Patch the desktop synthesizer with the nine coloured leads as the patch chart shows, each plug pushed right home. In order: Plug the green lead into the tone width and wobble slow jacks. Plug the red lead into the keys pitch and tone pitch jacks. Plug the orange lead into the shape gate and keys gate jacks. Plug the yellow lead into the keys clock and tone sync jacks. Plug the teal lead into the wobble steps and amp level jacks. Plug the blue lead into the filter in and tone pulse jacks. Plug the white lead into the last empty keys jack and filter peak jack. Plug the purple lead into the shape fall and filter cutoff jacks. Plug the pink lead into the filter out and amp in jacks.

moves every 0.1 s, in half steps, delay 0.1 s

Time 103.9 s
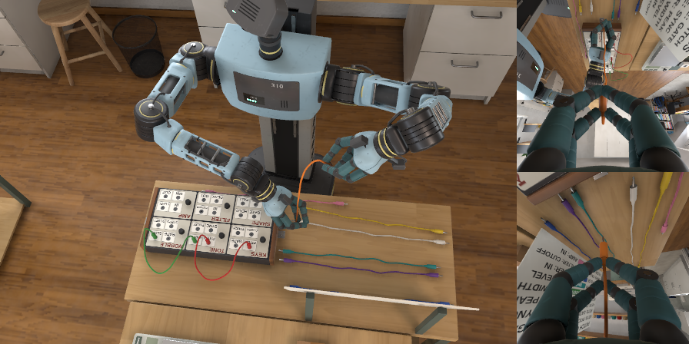C561 R506808380560574469546500589001t519493631i519511631m481506630r481495630e408761438 L526731379433574509487500401000t518504631i519494632m481491631r481509631e586740427

R398428529500494500500 L512564514
R404410529500492500500 L506580514
R411396527500492500500 L501592514
R418386525501492501500e454476545 L491600516e542548522
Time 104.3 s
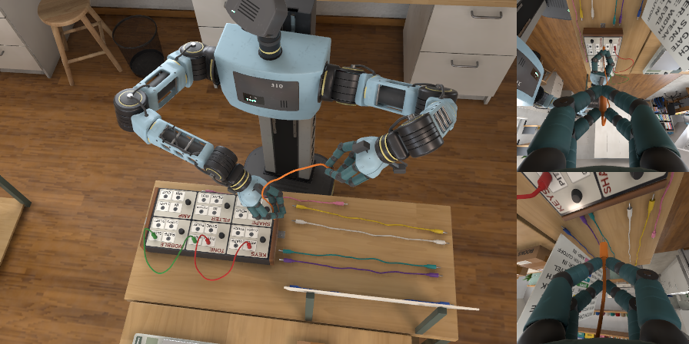C561 R488796384561574470544501590001t519493631i519511631m481506630r481495630e392758447 L528742381433574509487500401000t518504631i519494632m481491631r481509631e595749430

R426378525501492501500e468472538 L482606516
R435374524501492501500e479468532 L471610517
R442370523500490500500e491466524 L464614519
R449368521501490499500e499464518 L454616518
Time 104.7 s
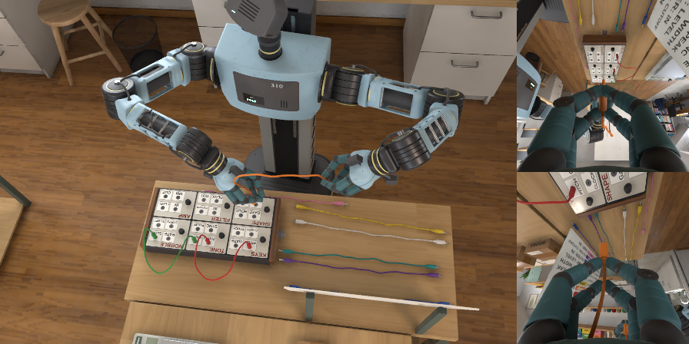C561 R477779387561574472541501591001t519493631i519511631m481506630r481495630e387754452 L526757383434574509487500401000t518504631i519494632m481491631r481509631e600755433

R456366519501490499500e510460512 L447618519
R463366520501490499500e519458506 L434616522
R468370520500492500500e526456502 L425614523
R474378520500492500500e531456499 L415608525
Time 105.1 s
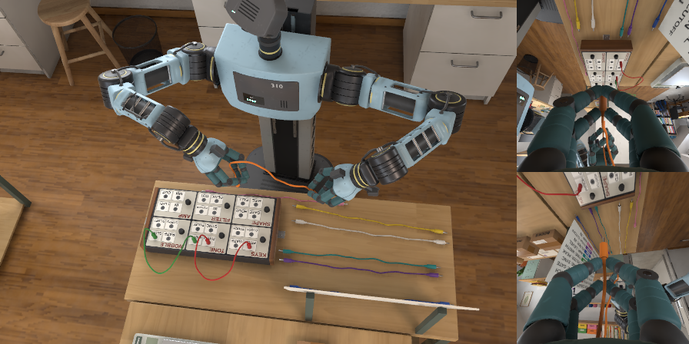C561 R469758390563574476536500593001t519493631i519511631m481506630r481495630e388748455 L518777385434574509487500401000t518504631i519494632m481491631r481509631e602761434

R478386518500492500500e535456497 L406600526
R483398519e537460498 L397590528
R487412518500494500500e537464498 L390578529
R492430517e531470499 L387564529
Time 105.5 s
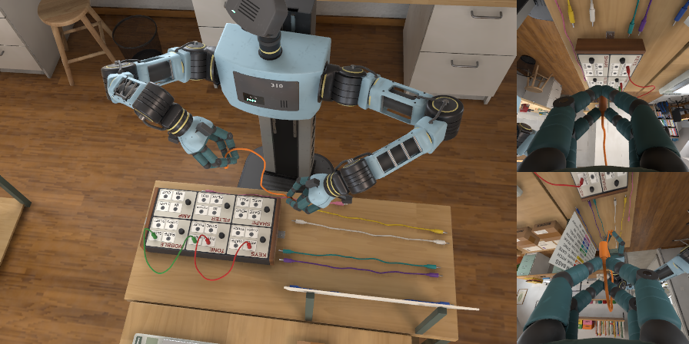C561 R465739392564574479532500595001t519493631i519511631m481506630r481495630e393741456 L503794389434574509487500401000t518504631i519494632m481491631r481509631e600762430

R494448516500496500500e525476499 L388546528
R496464513 L401530526
R498480511 L416516521497498500500
L440506516
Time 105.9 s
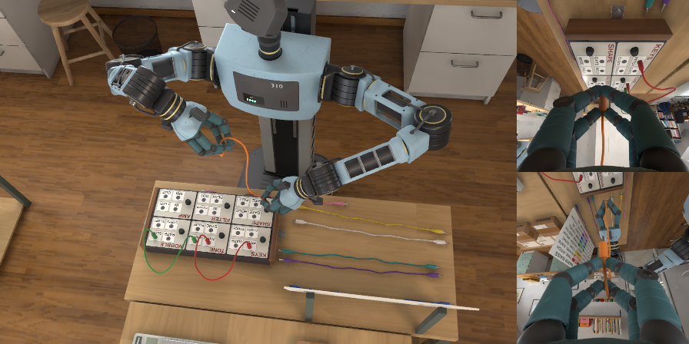C561 R464729395564574481530499595001t519493631i519511631m481506630r481495630e397736456 L483803394434575509486500401000t518504631i519494632m481491631r481509631e588757419

hold
hold
R500498503
hold
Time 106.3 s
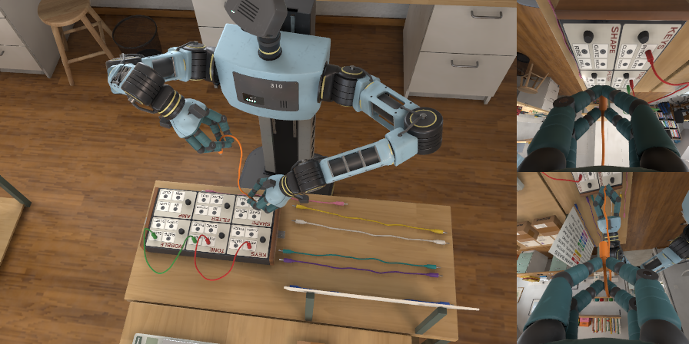C561 R464728395564574480530499595001t519493631i519511631m481506630r481495630e397736456 L478804395434575508487500401000t518504631i519494632m481491631r481509631e585756418

hold
hold
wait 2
R502500504
hold
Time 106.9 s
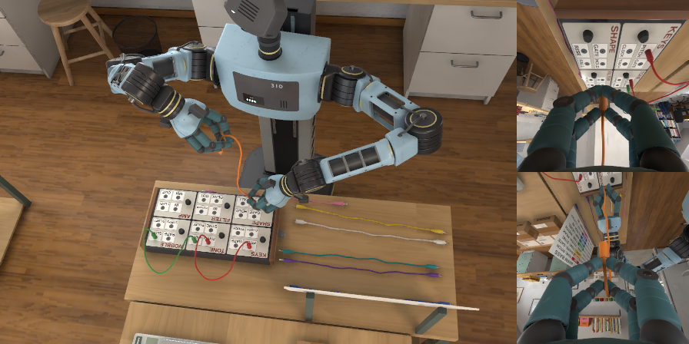C561 R464728395564574480530499595001t519493631i519511631m481506630r481495630e397736456 L477804395434575508487499401000t518504631i519494632m481491631r481509631e585756418

hold
hold
Li500516492r500488494
Lt500498497i500508495m500506497r500495497
Lt500511500i500492499m500493500r500507500
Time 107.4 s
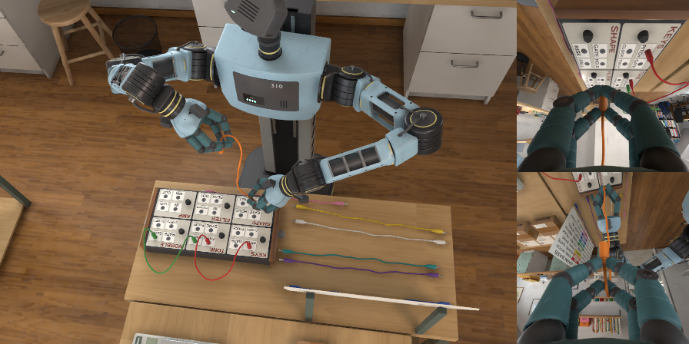C561 R464728395564574480530499595001t519493631i519511631m481506630r481495630e397736456 L477804395434575508487499401000t518504631i519494632m481491631r481509631e585756418

Lt500520500i500482499m500484500r500516501
Lt500519500i500481500m500483500r500517501
Lm500488500r500512500
Lr500505500
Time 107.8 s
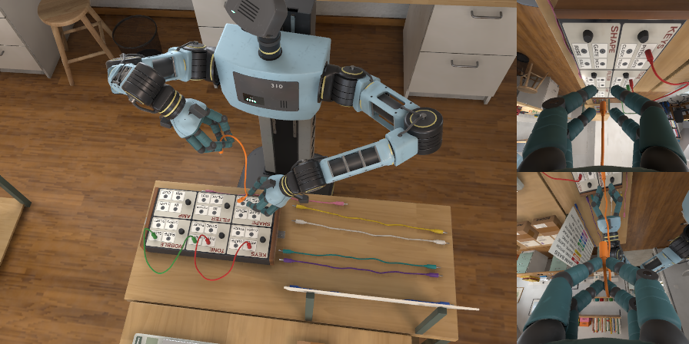C561 R464728395564574480530499595001t519493631i519511631m481506630r481495630e397736456 L477804395434575508487499401024t518521631i519481631m481479631r481521631e585756418

hold
L497498503
L494488503
L490476505501500501500
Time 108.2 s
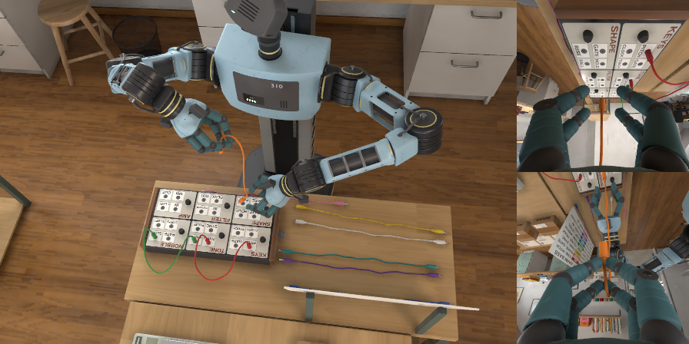C561 R464728395564574480530499595001t519493631i519511631m481506630r481495630e397736456 L477804395434575508487499401035t518526631i519474631m481474631r481526631e585756418

L490470505
L490470505
L493478505
hold
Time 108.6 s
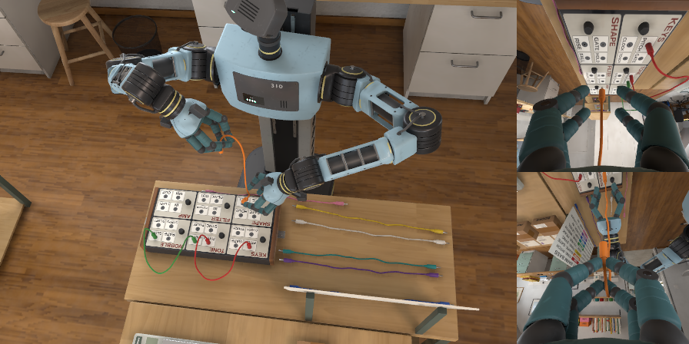C561 R464728395564574480530499595001t519493631i519511631m481506630r481495630e397736456 L476800395434574509487500401036t518526631i519474631m481474631r481526631e584755417

hold
hold
hold
hold
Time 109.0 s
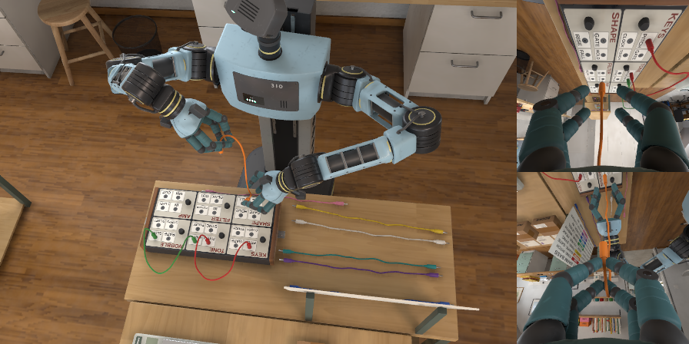C561 R464728395564574480530499595001t519493631i519511631m481506630r481495630e397736456 L475798395433574509487500401036t518526631i519474631m481474631r481526631e584754417

hold
L501500501
hold
hold
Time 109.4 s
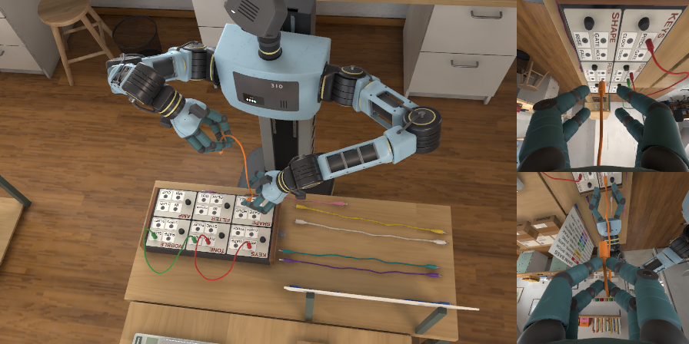C561 R464728395564574480530499595001t519493631i519511631m481506630r481495630e397736456 L476798395433574509487500401036t518526631i519474631m481474631r481526631e584754417

hold
hold
hold
hold
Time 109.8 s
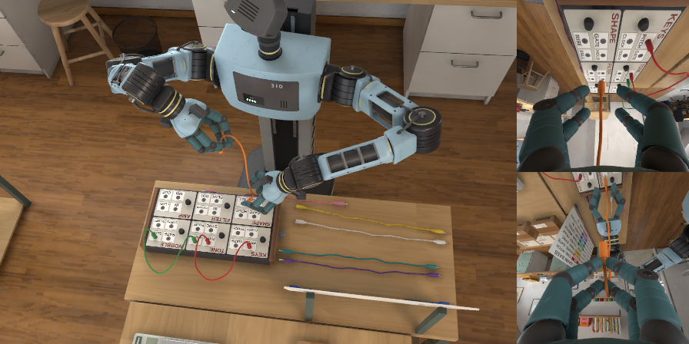C561 R464728395564574480530499595001t519493631i519511631m481506630r481495630e397736456 L476799395433574509487500401036t518526631i519474631m481474631r481526631e584754417

hold
hold
hold
hold
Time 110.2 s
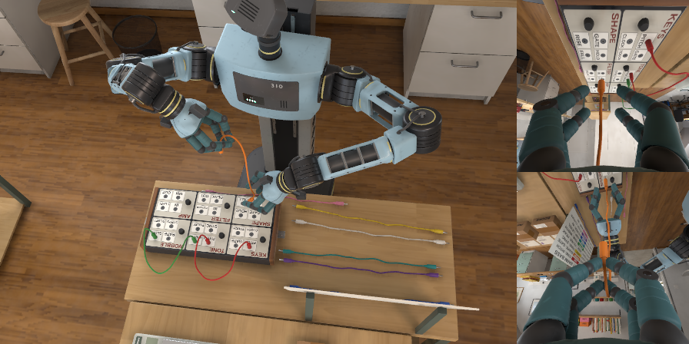C561 R464728395564574480530499595001t519493631i519511631m481506630r481495630e397736456 L476799395433574509487500401036t518526631i519474631m481474631r481526631e584754417

hold
hold
hold
hold
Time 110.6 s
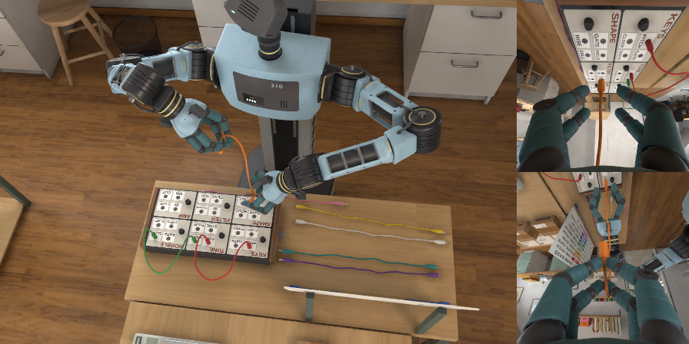C561 R464728395564574480530499595001t519493631i519511631m481506630r481495630e397736456 L476799395433574509487500401036t518526631i519474631m481474631r481526631e584754417

hold
hold
L500498503500502508500t500496500i500505500m500505500r500495500
L502500504502502518500
